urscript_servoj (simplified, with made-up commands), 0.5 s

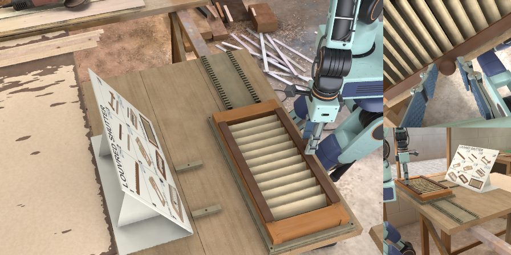R joints -44 20 20 133 -20 29 83, 205 297 88, 4 -2 -100, -5 -100 1, 42. Torso joints 339. Camera 548 1135 1056, -2 -69 -73, -100 5 -2
servoj([-0.7636, 0.3524, 0.3455, 2.3255, -0.3455, 0.5028, 1.4476])
rq_move(177)
set_torso([0.339])

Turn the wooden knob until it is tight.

servoj([-0.5992, 0.3772, 0.4845, 2.3159, -0.3531, 0.5186, 1.0033])
rq_move(176)
